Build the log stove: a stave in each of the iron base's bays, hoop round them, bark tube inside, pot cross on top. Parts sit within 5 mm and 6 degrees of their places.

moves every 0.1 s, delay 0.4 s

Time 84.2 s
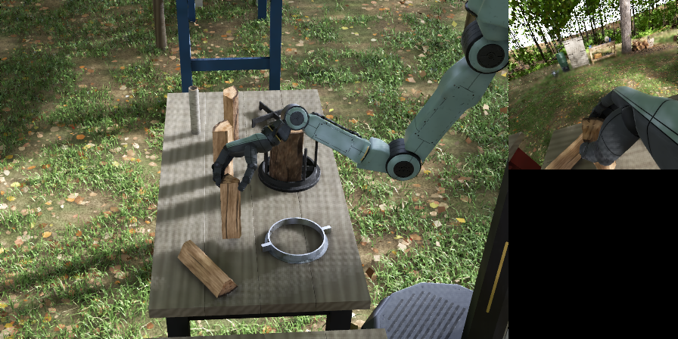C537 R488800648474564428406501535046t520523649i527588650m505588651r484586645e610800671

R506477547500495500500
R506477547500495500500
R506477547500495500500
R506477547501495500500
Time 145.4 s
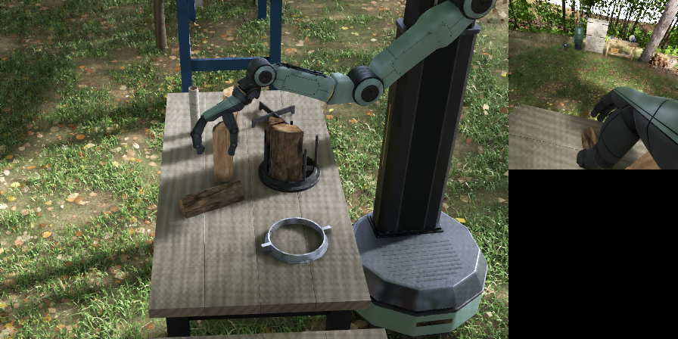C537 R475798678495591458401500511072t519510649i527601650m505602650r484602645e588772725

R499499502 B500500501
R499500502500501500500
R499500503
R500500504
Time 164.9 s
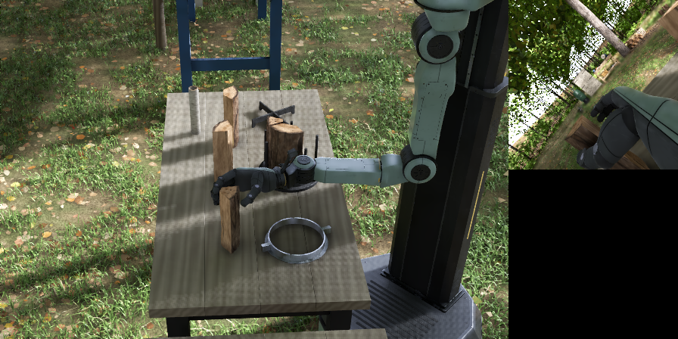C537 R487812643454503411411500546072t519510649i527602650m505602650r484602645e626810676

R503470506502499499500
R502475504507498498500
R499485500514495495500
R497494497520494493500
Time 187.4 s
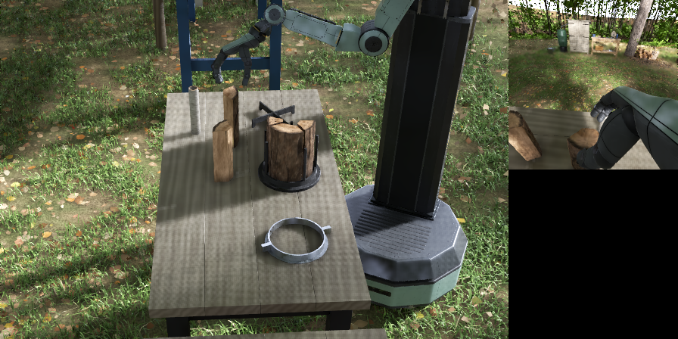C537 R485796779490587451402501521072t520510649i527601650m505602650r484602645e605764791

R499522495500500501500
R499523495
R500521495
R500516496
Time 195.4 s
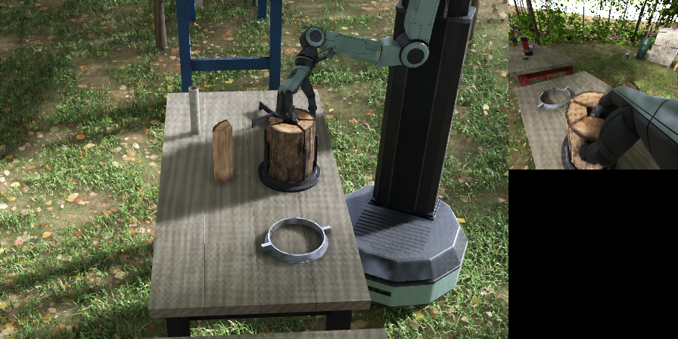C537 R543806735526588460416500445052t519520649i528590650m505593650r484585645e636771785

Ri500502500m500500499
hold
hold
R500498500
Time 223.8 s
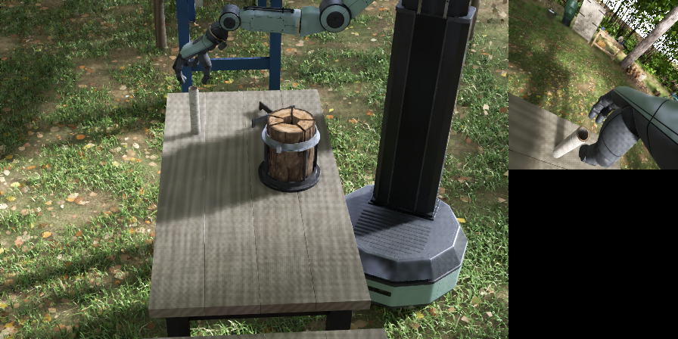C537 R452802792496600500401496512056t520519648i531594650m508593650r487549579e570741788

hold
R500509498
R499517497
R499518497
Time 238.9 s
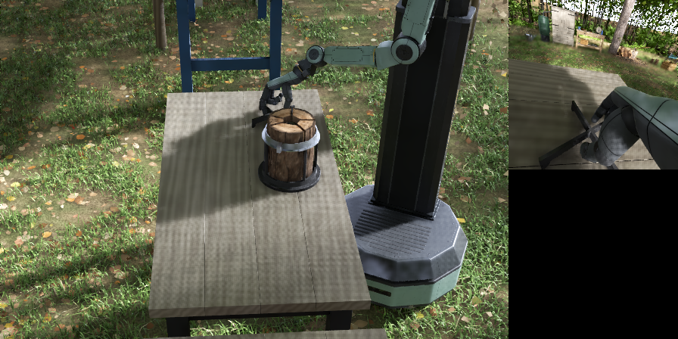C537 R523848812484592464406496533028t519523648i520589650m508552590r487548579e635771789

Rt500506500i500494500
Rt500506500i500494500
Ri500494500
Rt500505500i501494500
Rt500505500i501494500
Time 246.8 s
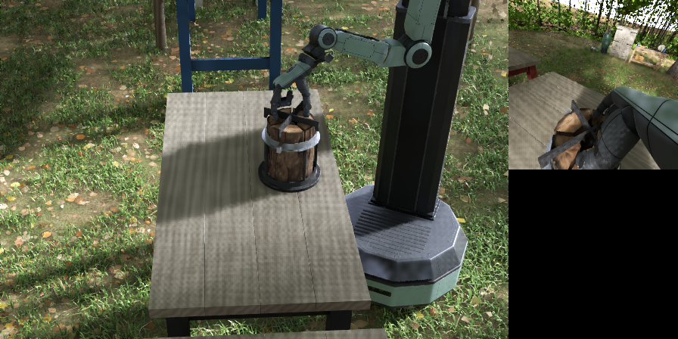C537 R533797728506593463402498479053t519507648i520606650m508552589r487548579e637771783

R525462513
R525464513
R521471510501499499500
R515479507
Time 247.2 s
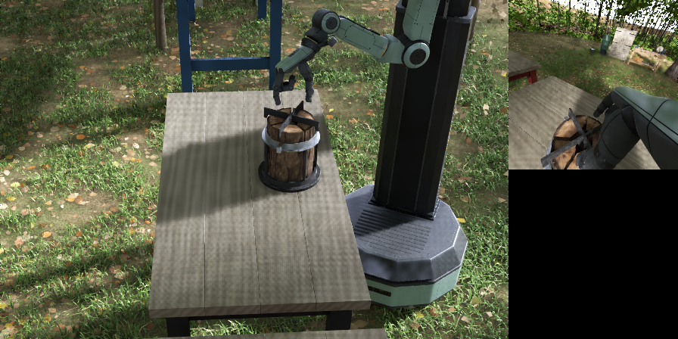C537 R537782732506593463402498480053t519507648i520606650m508552589r487548579e636771783

R509487504
hold
hold
hold
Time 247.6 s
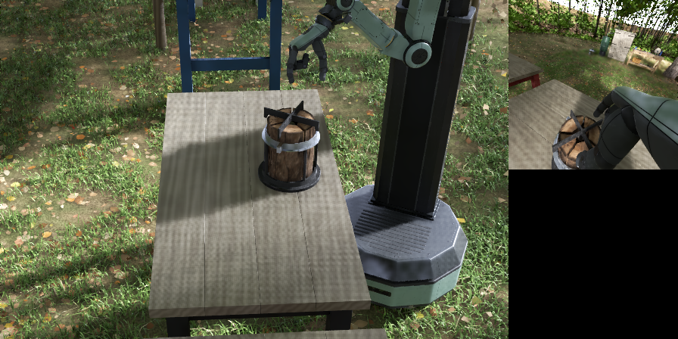C537 R547768737505593463402498480053t519507648i520606650m508552589r487548579e637771784

hold
hold
hold
hold
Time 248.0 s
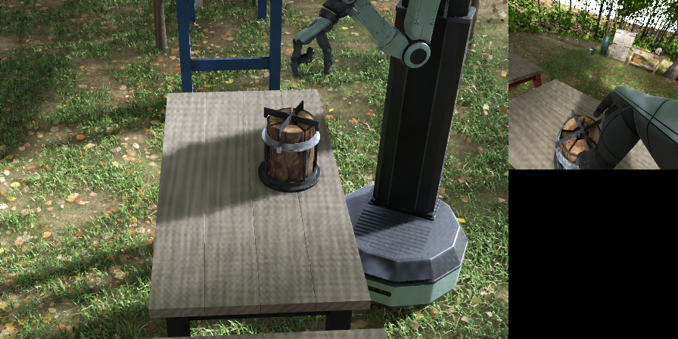C537 R548766738506593464402498479053t519507648i520606650m508552589r487548579e636771784

hold
hold
hold
hold
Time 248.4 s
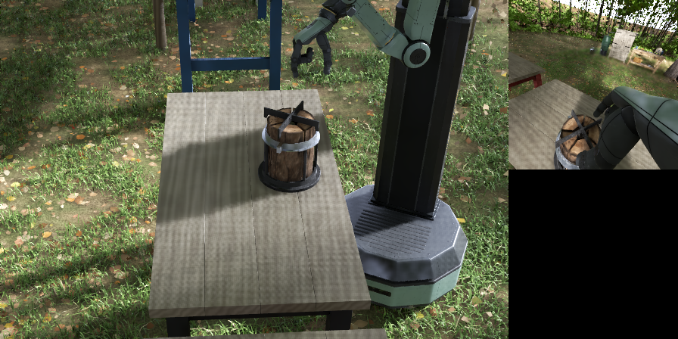C537 R548766738507593464402499479053t519507648i520606650m508552589r487548579e636771784

hold
hold
hold
hold
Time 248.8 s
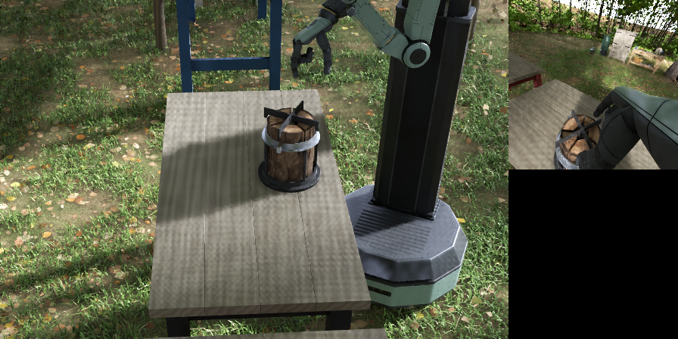C537 R548766738507593464402499479053t519507648i520606650m508552589r487548579e636771784

done
